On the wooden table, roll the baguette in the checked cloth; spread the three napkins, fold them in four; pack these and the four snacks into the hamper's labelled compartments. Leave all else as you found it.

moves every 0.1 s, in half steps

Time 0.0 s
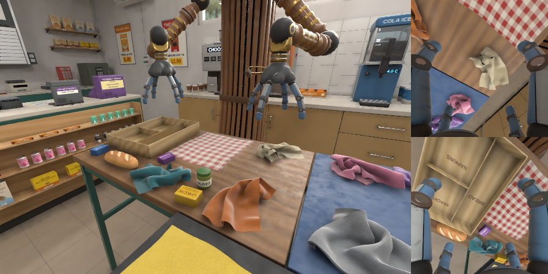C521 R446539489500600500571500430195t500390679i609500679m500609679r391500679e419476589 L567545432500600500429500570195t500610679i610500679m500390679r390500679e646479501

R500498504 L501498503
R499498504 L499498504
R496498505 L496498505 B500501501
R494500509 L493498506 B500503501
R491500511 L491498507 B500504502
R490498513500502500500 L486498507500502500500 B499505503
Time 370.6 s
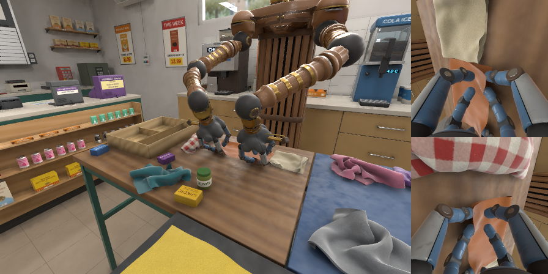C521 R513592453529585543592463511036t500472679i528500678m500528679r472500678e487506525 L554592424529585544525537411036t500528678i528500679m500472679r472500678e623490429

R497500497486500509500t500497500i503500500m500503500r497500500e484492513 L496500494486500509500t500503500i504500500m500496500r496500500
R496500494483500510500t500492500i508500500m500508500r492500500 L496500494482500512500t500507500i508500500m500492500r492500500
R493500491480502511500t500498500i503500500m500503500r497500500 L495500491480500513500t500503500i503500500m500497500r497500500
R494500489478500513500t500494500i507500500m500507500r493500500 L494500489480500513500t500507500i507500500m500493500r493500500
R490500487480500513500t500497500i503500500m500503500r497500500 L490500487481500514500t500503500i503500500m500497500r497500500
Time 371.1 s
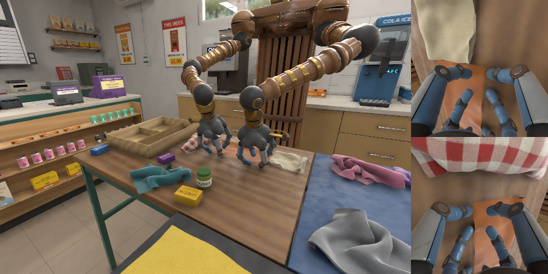C521 R511593450519594528596476516049t500466679i534500679m500534679r466500678e480505532 L552593421519594528522524405051t500535678i535500679m500465679r465500678e631485425

R488502482480500511500t500493500i507500500m500507500r492500500 L487500484481500514500t500506500i507500500m500493500r493500500
R487502480483500510500t500498500i503500500m500503500r497500500 L487500480482498512500t500503500i504500500m500496500r496500500e504486495
R484500476486500507500t500494500i507500500m500507500r493500500e499490493 L484498476488498508500t500506500i506500500m500494500r494500500
R483496474491500505500t500497500i503500500m500503500r497500500 L484496474491500505500t500503500i503500500m500497500r497500500
R488494482491500505500t500494500i505500500m500505500r495500500 L489496480491500505500t500504500i504500500m500496500r496500500
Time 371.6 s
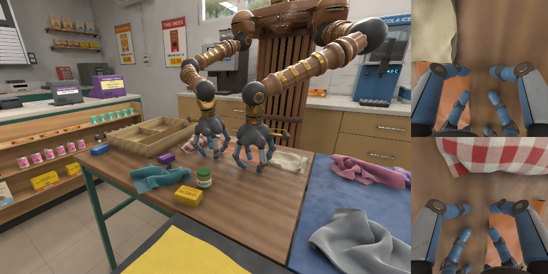C521 R506594443510598516597487519065t500458679i542500679m500542679r458500678e478503533 L547594414511598515520513403066t500543678i543500679m500457679r457500678e633481423

R498492495491500505500t500497500 L493492486491500507500i502500500
R501482503491500507500t500497500i503500500m500503500r497500500 L497482492491500507500
R505474504489500506500t500498500i502500500m500502500 L502474494491500507500
R506468502489500506500 L505468493489500506500
R506464500489500506500t500499500i502500500m500502500r499500500 L504464495489500506500e517472494
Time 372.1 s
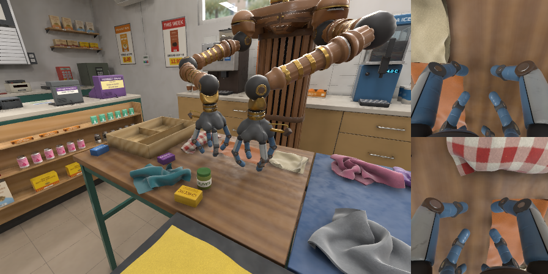C521 R506589442504600506598495520072t500454679i546500679m500546679r454500678e474501537 L546589410504600506520505402070t500545678i545500679m500455679r455500678e638477422

R504462500491500505500 L504460495491500507500e517470494
R504464501494500504500m500501500 L506464496493500506500e515476495
R504472501494500504500 L505472498497500503500
R504482501 L504482501497500501500
hold
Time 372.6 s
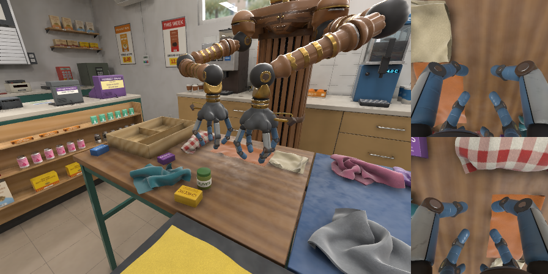C521 R507581442500600500598500520074t500453679i547500679m500547679r454500679e471497539 L547581409500600500520500402070t500545678i545500679m500455679r455500678e642469420

R502496501
hold
hold
R507500505t500499500m500501500r499500500 L508492497
R513498510t500497500i502500500m500503500r497500500 L519486490
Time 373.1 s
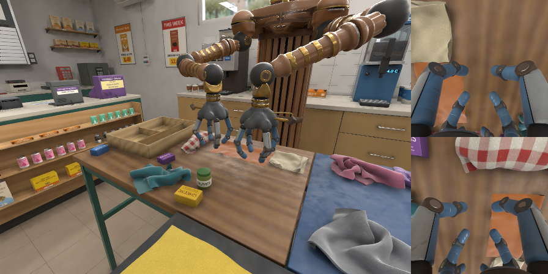C521 R507581442500600500598500520074t500453679i547500679m500547679r453500679e471497539 L547580409500600500520500402070t500545678i545500679m500455679r455500678e643469420

R525498512 L533478481
R536498517500502500500t500497500i503500500r497500500 L547470474e536482495
R546498519t500497500i503500500m500503500r497500500 L559462466e545476495
R550498520i503500500r497500500e507508492 L566458460e553478496
R550500520t500496500i504500500m500504500r496500500e508506490 L568462459e555484498
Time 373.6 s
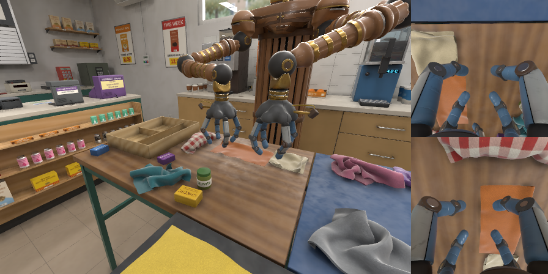C521 R517581446500600500598500519083t500448679i551500679m500551679r449500679e472499539 L560572400500600500520500402070t500545678i545500679m500455679r455500678e656463419

R549498518t500498500e509504489 L568462459e554482500
R552504516t500496500i504500500m500504500r496500500e514510486 L571466464e555482503
R552510515500502500500e517514485 L574466472e557482503
R555518513t500497500i504500500m500504500r496500500e520518482 L569470478e553484506
R558526512t500498500e523522481 L562476484e545490505
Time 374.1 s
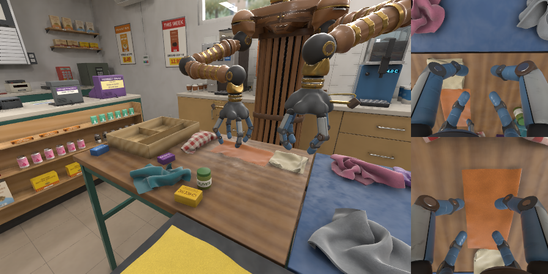C521 R532583449500600500598500518093t500444679i556500679m500556679r444500679e475501536 L580563390500600500520500402070t500545678i545500679m500455679r455500678e674456419

R548528510t500497500i503500500m500503500r497500500 L545484490e528492505
R534528507 L526490495e512496503
R519528506 L510494502e498502499
R509524506 Le496506499
R505520504
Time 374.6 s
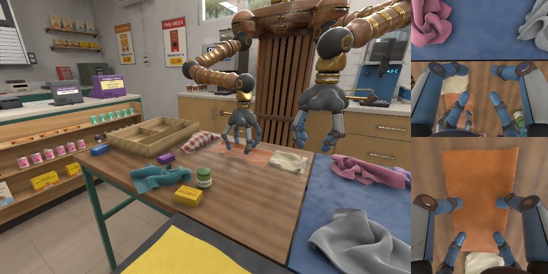C521 R541591450500600500598500518098t500441679i559500679m500559679r441500679e479506534 L587561388500600500520500402070t500545678i545500679m500455679r455500678e680454420

R503520503
R501518503
R501514503
R501508503
R499504502
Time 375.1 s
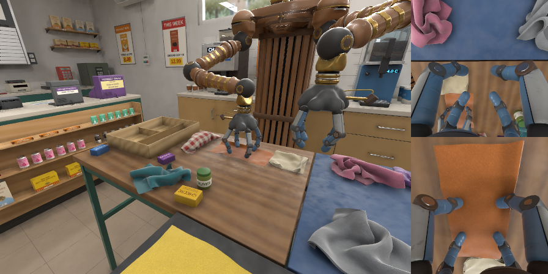C521 R541595450500600500598500518098t500441679i559500679m500559679r441500679e480508534 L587561388500600500520500402070t500545678i545500679m500455679r455500678e680454420

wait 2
Ri501500500m499501500r499500500
hold
L497498503
Rr499499500
hold
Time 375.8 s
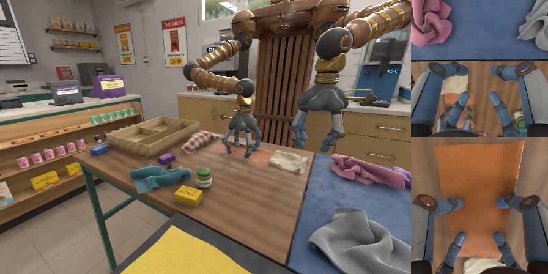C521 R541596450500600500598500518099t500441679i559500679m500559678r441500679e480508534 L587561388500600500520500402070t500545678i545500679m500455679r455500678e680454420

Rm499501500
Rm499502501
R499502504r499500501
R496502505500502500500t500499500
R493502508
R487504512500504500500
R483504517500508500500r500499500
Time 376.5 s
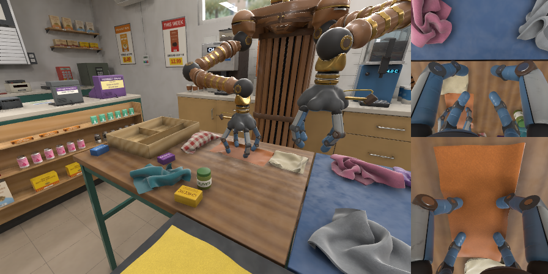C521 R539595452501600500599499516100t500441679i559500679m499561679r440501679e479509536 L587561388500600500520500402070t500545678i545500679m500455679r455500678e680454420

R483504517500510500500
R488504514501512503500m501500501
R491504511501518503500t500499501
R494504510500522500500r501499500
R496504509500524500500m501498500
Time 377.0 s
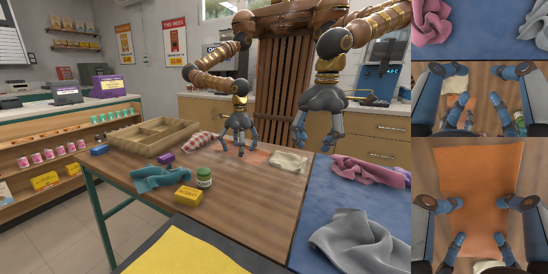C521 R537595454501600499600499500101t500441679i559500679m501561680r440499679e478511540 L587561388500600500520500402070t500545678i545500679m500455679r455500678e680454420

R500504511501524503500
R501504509501522503500r500501499e503504499
R501504509500522500500m499498500r500501500
R501504509500524500500
R501504509500524500500m498499500
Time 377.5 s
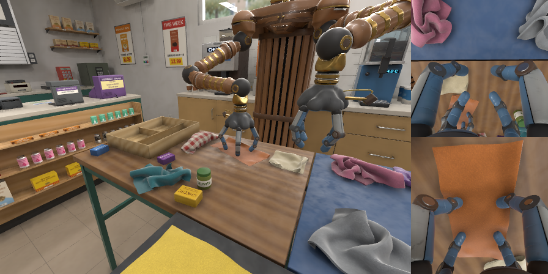C521 R538595456500600499598500478099t500440679i559500679m501559679r440500679e478513541 L587561388500600500520500402070t500545678i545500679m500455679r455500678e680454420

R501504509500524500500
R501504509500524500500t500500499m498500500
R503504508500524500500m498500500
R503504508500522500500m498501500
R501502507500522500500
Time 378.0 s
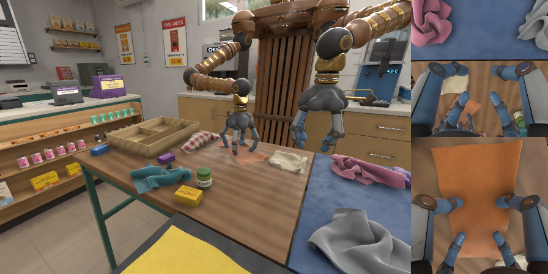C521 R538596457500600500591500458098t500441678i559499679m500558678r440501679e479517543 L587561388500600500520500402070t500545678i545500679m500455679r455500678e680454420

R503502508500524500500i501501501
R503502508500524500500t500500501i501502501r500499500
R503502508500524500500m499502501e504508500
R503502508500524500500
R505504509500522500500
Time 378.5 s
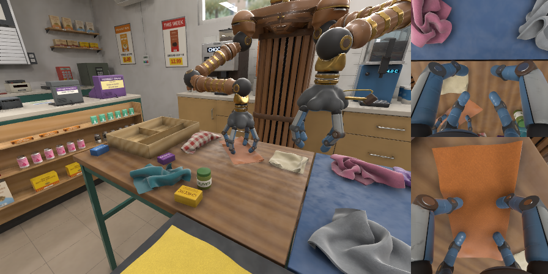C521 R539595459500600500579500439099t500441679i559500679m499559679r440500679e480519544 L587561388500600500520500402070t500545678i545500679m500455679r455500678e680454420

R505504509500522500500i501501500
R505504509500524500500
R505504509500524500500
R505504509500524500500
R504504510500524500500t500499500
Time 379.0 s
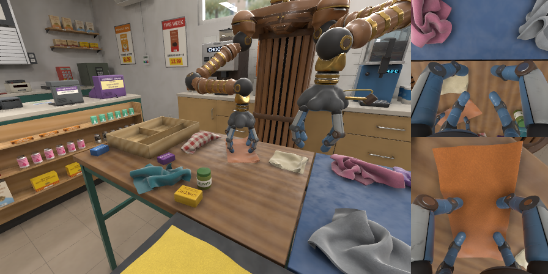C521 R541595460500600500564500423099t500441679i559501679m500559679r440500679e481523546 L587561388500600500520500402070t500545678i545500679m500455679r455500678e680454420

R504504510500524500500m499501500
R504504510500524500500
R504504510500524500500i502500500
R506504511500522500500m500501500r500500499e507510503
R508504512500522500500e507508503
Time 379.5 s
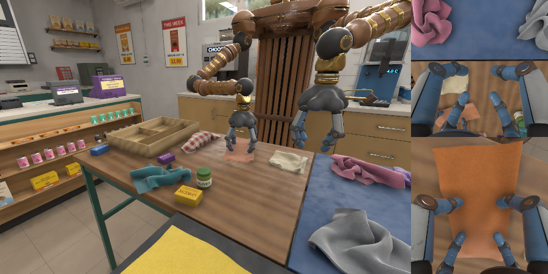C521 R543596462500600500547500412100t500441679i559501679m500560679r441500679e483527548 L587561388500600500520500402070t500545678i545500679m500455679r455500678e680454420

R509504514500524500500i502499500
R511504515500524500500
R511504515500524500500m499499500r500500501
R511502515500522500500
R510502517500520500500t500498500
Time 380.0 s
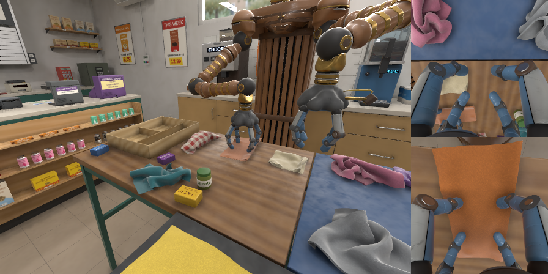C521 R546596465500600500526500404100t500441679i560500679m500560679r441500679e485531550 L587561388500600500520500402070t500545678i545500679m500455679r455500678e680454420

R511502515500518500500
R509502510500512500500m500499501
R503502508500508500500
Rt500499501
R500504504
Rm500499500
hold
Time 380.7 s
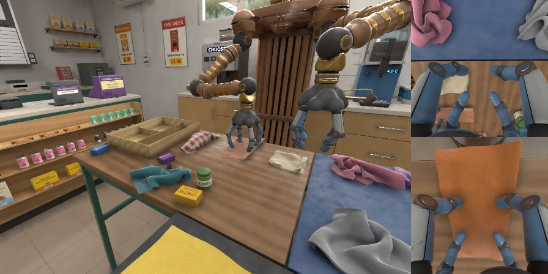C521 R547595467500600499518500402100t500440679i560500679m500560679r441500679e487534551 L587561388500600500520500402070t500545678i545500679m500455679r455500678e680454420

R500504504
R500500504t500499500
R500494504i501500501
R500484504
R501474507t500501500i499500500
R504472510497500501500e491488494
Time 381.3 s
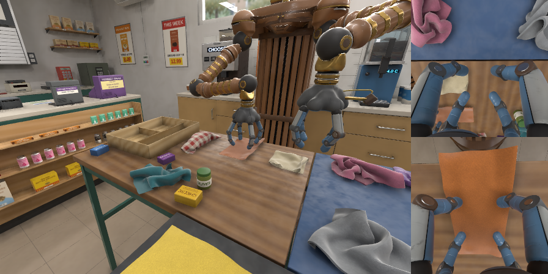C521 R548592467500600499518500402099t500440679i560500679m500559679r441500679e486533551 L587561388500600500520500402070t500545678i545500679m500455679r455500678e680454420

R507474514495500502500
R515478528488500508500
R523480544479498515500
R533484557474498517500
R539488563474498517500
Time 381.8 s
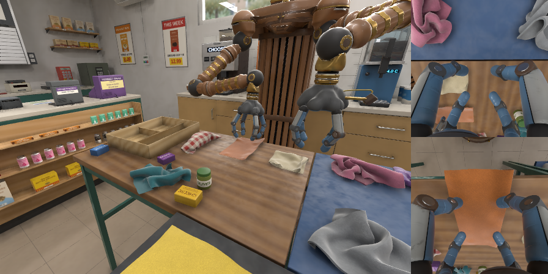C521 R554586477488598482520484403099t500441679i560500679m500559679r441500679e484534556 L587561388500600500520500402070t500545678i545500679m500455679r455500678e680454420

R539496563476498516500e501508513
R537504562478500517500e503508508
R538518561479500515500e509514504
R537528558480500513500m500501500e514516502
R528530543482500512500
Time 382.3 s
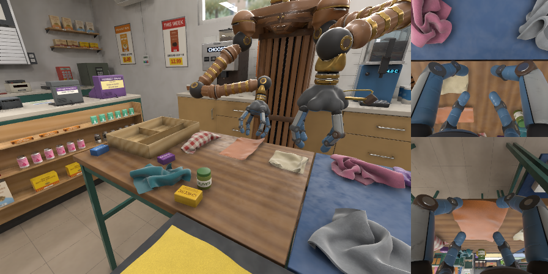C521 R564590492475589461524467409099t500441679i560500679m500559679r441500679e486538559 L587561388500600500520500402070t500545678i545500679m500455679r455500678e680454420

R515532528485500511500
R506534513488500508500
R500532504494500504500
R497528501497500503500
R497524501497500503500
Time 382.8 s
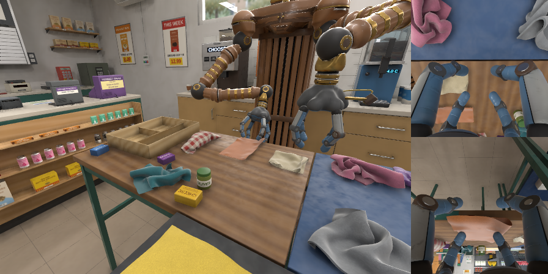C521 R565599494469583454526461412099t500441679i560500679m500560679r441500679e488540559 L587561388500600500520500402070t500545678i545500679m500455679r455500678e679454420

R499518502
R499510502498500499500
R499504502
hold
hold
R498498499
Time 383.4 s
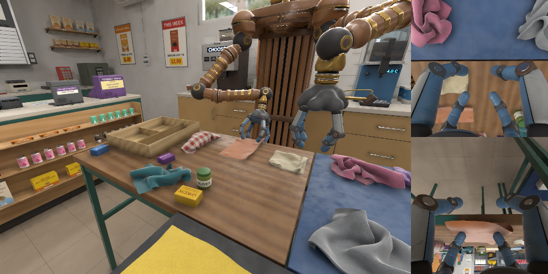C521 R565601493469583453526460412099t500441679i560500679m500560679r441500679e488540559 L587561388500600500520500402070t500545678i545500679m500455679r455500678e679454420

R497496497
R492496493
R489496489
R488496487
R488498487503500499500
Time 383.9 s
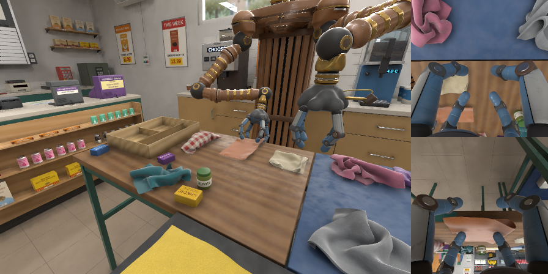C521 R563600491469583453526460412099t500441679i560500679m500560679r441500679e487539559 L587561388500600500520500402070t500545678i545500679m500455679r455500678e679454420

R490498487
R490498487
R492498493
R495498496t500503500i497500500m500497500r502500500
R498500499503500497500t500505499i494500499m500494499r506500499
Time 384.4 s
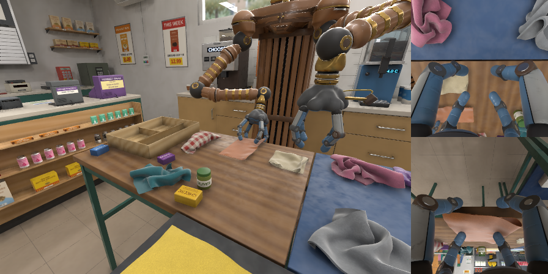C521 R560600487469584455526461411098t500441679i559500679m500559679r441500679e486538559 L587561388500600500520500402070t500545678i545500679m500455679r455500678e680454420

R499498502506500496500t500502500i498500500m500498500r503500500
R499494502507500494500t500502500i497500500m500497500r503500500e494492500
R497492501509500493500t500507498i491500498m500491498r509500498
R497490501511500494500t500505500i495500500m500495500r504500500
R499488502511500494500t500505499i493500499m500493499r507500499
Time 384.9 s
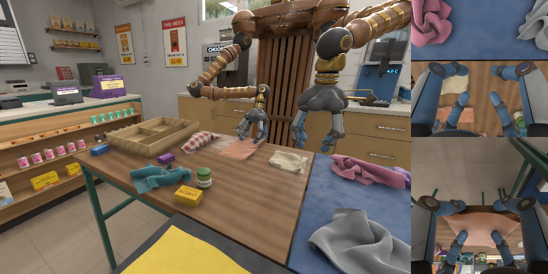C521 R560599487474589462524467409082t500449678i551499678m500550678r450500678e485537559 L587561388500600500520500402070t500545678i545500679m500455679r455500678e680454420

R499490502512500492500t500504500i494501499m500495499r506500499
R499490502510500491500t500505499i493500498m500493498r508500498
R499490502509500493500i494500499r506500499
R499492502511500494500t500503500m500496500
R499494502511500494500t500503500i496501500m500496500r504500500
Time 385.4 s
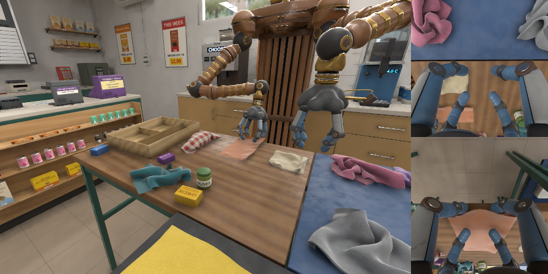C521 R560597488481594471522476406069t500454677i544499677m500543676r458500677e484536560 L587561388500600500520500402070t500545678i545500679m500455679r455500678e680454420

R501494503509500493500t500504499i495501499m500495499r505500499
R501494503509500493500t500505499i493500499m500494499r506500499
R499494502509500495500t500506499i492500499m500493499r507500499
R499494504506500496500t500506499i493500498m500493498r507500498
Rt500506499i491501497m500493498r507500498
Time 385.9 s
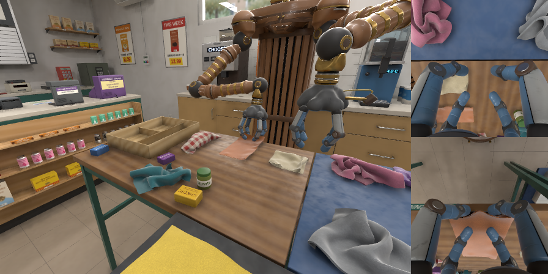C521 R561595488486597479521482404053t500462676i537499676m500535675r466500675e484537560 L587561388500600500520500402070t500545678i545500679m500455679r455500678e680454420

R499496502t500506499i490501497m500492498r507500498
R501496503500500500500t500506498i491500497m500493498r507500498
R500496504t500506498i492500498m500493498r508500498
R500496504t500506499i493500498m500493498r508500498
R500496504t500506499i494500498m500493498r507500498
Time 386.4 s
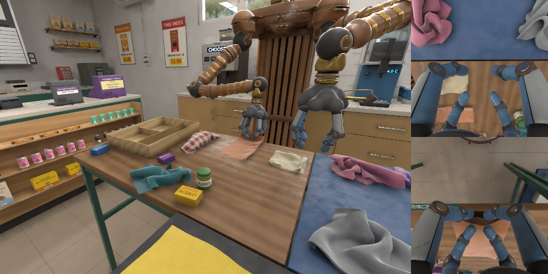C521 R561595488486597480521483404033t500472674i524500672m500524672r477500672e484537560 L587561388500600500520500402070t500545678i545500679m500455679r455500678e680454420

Rt500506499i494500498m500493498r507500498
Rt500506498i493500498m500493498r506500498
Rt500505499i494500499m500494499r505500499
R500500504t500504499i495500499m500495499r504500499
Rt500503500i496500499r504500499
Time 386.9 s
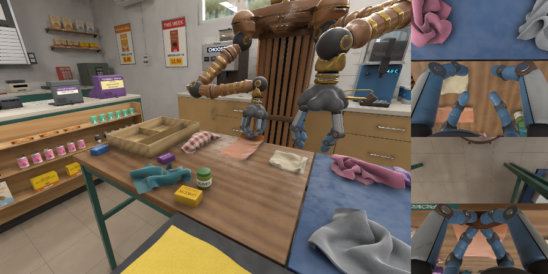C521 R561595489486597480521483404015t500480672i515500670m500515670r486500670e484537560 L587561388500600500520500402070t500545678i545500679m500455679r455500678e680454420

R500498504t500503500i496500499m500496499r504500499
R500498504t500503500
Ri496500499m501496499r503500499
R501498503t500503500i495501499m501496499r504500499
R502498505m501495499r505500499
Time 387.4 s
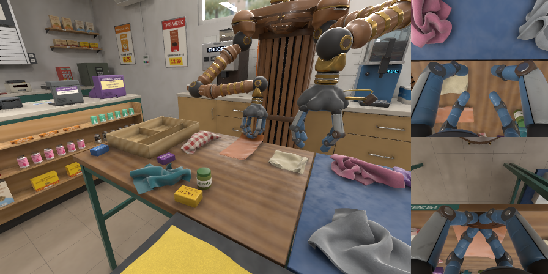C521 R561594489486597480521483404009t500484673i513499671m499513671r488500671e485537560 L587561388500600500520500402070t500545678i545500679m500455679r455500678e680454420

Rt500503499i494501498
R500500504t500504498i493501497m501493497r506500497
Rr507500497
Rt500504499
Rt500504499i492501496m501493496
Rt500505498
Rm501492496r508499496
Rt500505498i491501496
hold
Rt500506497m502491495r509499495
Ri491501495
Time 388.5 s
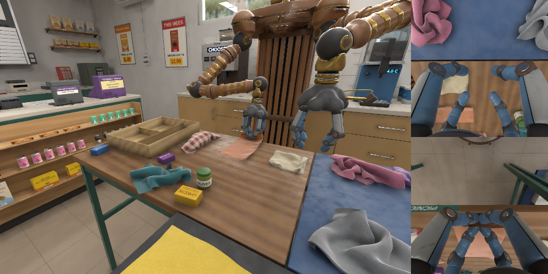C521 R562595489486597480521483404007t500485674i512498673m498512673r489501673e485537560 L587561388500600500520500402070t500545678i545500679m500455679r455500678e680454420

Rt500506497m502490495
R499494502501500498500r510499495
R496488499503500499500i490502495
R492480493505500498500t500507496i489502494
R490472487506500496500m501490494
R486466481509500495500r511499494e490480481
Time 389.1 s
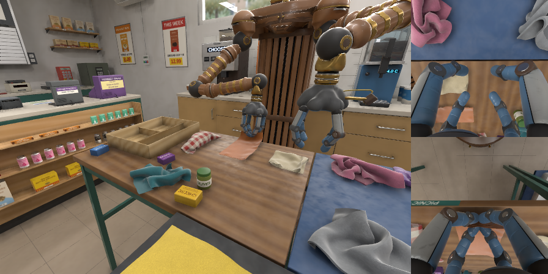C521 R560590487488598483521485403006t500485675i512498674m499512673r489501673e484536559 L587561388500600500520500402070t500545678i545500679m500455679r455500678e680454420

R484464476511500494500e480460468
R481464471513500490500e474444462
R478466470515500489500e473436461
R476468469518500488500e476438462
R477472467518500488500e486454471
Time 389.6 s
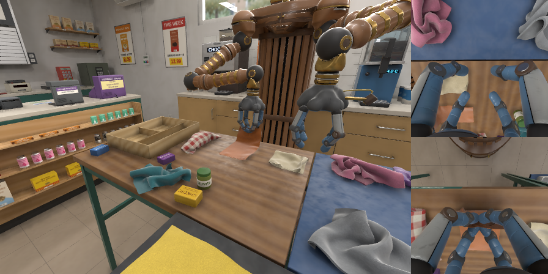C521 R555581480497600497520497402006t500485675i512498674m499512673r489501674e478521549 L587561388500600500520500402070t500545678i545500679m500455679r455500678e680454420

R479476468518500488500e496474477
R478480470518500488500
R479484472518500488500
R479488472518500488500
R477490471518500488500
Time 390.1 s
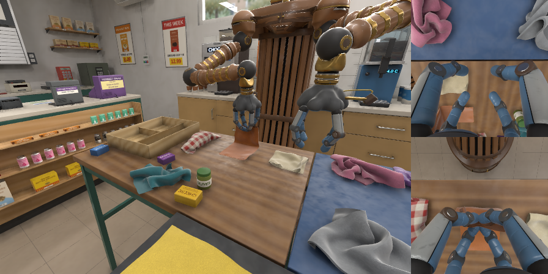C521 R549576471509599514520512403006t500486675i512498674m499512673r489501674e479516543 L587561388500600500520500402070t500545678i545500679m500455679r455500678e680454420

R480492470518500488500e505470467
R478496470516500487500e500454461
R477500467515500489500e509466463
R475504466517502490500
R475508466518500488500
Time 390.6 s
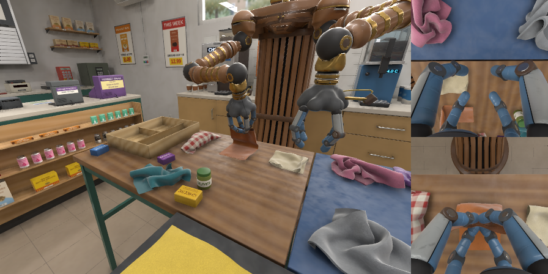C521 R543576462521593531522527406006t500486675i512498673m499512673r489501674e481509533 L587561388500600500520500402070t500545678i545500679m500455679r455500678e680454420

R475514466518500488500
R477516465515500489500
R477518467514500491500
R476520469514500493500
R478526470512500492500
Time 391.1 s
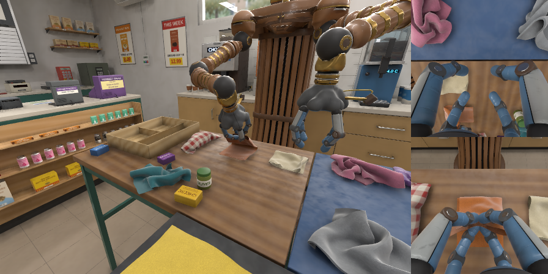C521 R537580452531583546526539412006t500486675i512498673m499512673r489501674e492508522 L587561388500600500520500402070t500545678i545500679m500455679r455500678e680454420

R478530470511500494500m501489494
R481532473510500496500
R484532476509500495500
R486530481506500496500
R489528485503500499500t500508496
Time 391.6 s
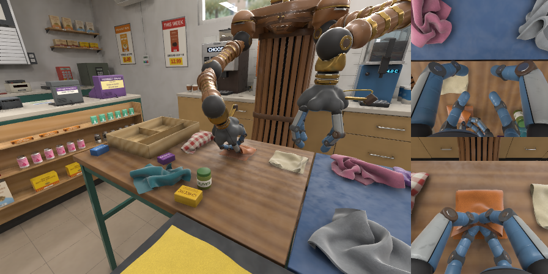C521 R532589445537575554529546416006t500486675i512498674m499511674r489501674e510507508 L587561388500600500520500402070t500545678i545500679m500455679r455500678e680454420

R490520492502498501500
R494512498
R497504501i488502493r512499493
hold
R501496507499500502500m501488493
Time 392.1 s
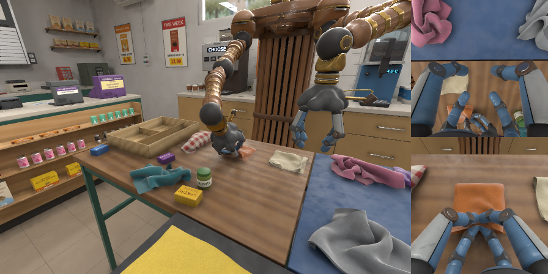C521 R530593442537574556530547417006t500486675i512498674m499512674r489501674e522505501 L587561388500600500520500402070t500545678i545500679m500455679r455500678e680454420

R501496509
hold
hold
hold
hold
R501496509497500501500t500507496i489502493m501489493r511499493
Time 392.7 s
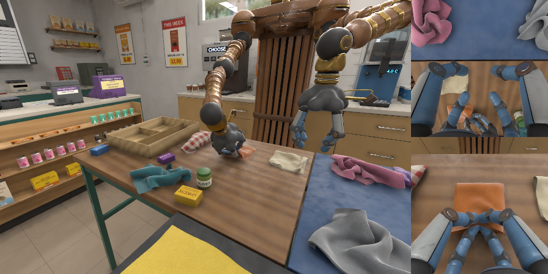C521 R530593442537574556530547417006t500486675i512498674m499512674r489501674e522505501 L587561388500600500520500402070t500545678i545500679m500455679r455500678e680454420

R500494504495500502500t500504498i494502496m501494496r506499496
R497494503494500504500t500496502i504502502m501504502r496499502
R497494501494500504500t500491504i511502505m501511505r488499505
R498494499492500503500t500491504i512502505m501512505r487499505
R497494501491500505500t500491502i512501503m500512503r488500503
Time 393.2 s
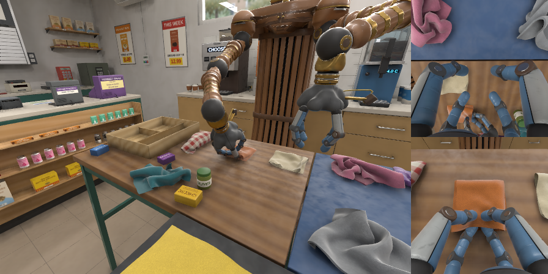C521 R530592441534579552528544415022t500478679i520500678m500520678r480500678e514506505 L587561388500600500520500402070t500545678i545500679m500455679r455500678e680454420

R497496501489500506500t500497500i505500501m500505501r495500501e471496512
R497498501489502506500t500495500i506500500m500506500r494500500
R497498501490502504500t500498500i502500500m500502500r498500500
R497498501491500505500t500494500i506500500m500506500r494500500
R497498501491500505500t500498500i502500500m500502500r498500500
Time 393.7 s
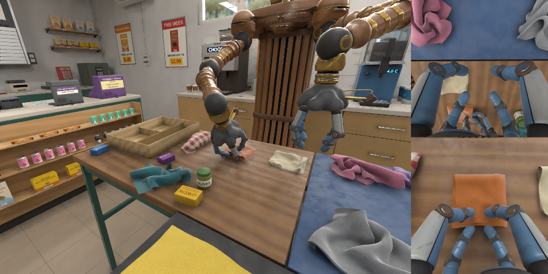C521 R529593440529585544526538411037t500472679i528500679m500528679r472500679e505506510 L587561388500600500520500402070t500545678i545500679m500455679r455500678e680454420

R496498499486500507500t500494500i506500500m500506500r494500500
R495500496481500510500t500498500i503500500m500503500r497500500
R494500493480500511500t500494500i507500500m500507500r493500500
R492500493480500513500t500498500i503500500m500503500r497500500
R490500487480500513500t500494500i506500500m500506500r494500500e477492514
